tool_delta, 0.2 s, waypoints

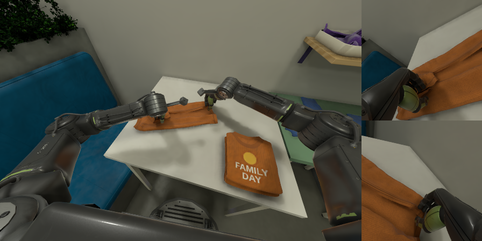R 154 459 506, -2 100 3, -12 -3 99, 19, tips 15 30 124, 21 64 125, 4 64 125, -12 64 122, -28 66 109. L -97 449 406, -1 100 5, 30 5 -95, 19, tips 15 -30 124, 21 -63 125, 4 -64 125, -12 -64 122, -28 -66 109. Base. Head 9 49. Camera 492, 0 75 66, 100 0 0

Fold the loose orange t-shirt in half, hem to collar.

R500491496498500500501t500499500i500500500m500501500r500500500l500500500 L501511497496500502501t500500500i500500500m500499500r500500500l500500500 B500499500 E500500
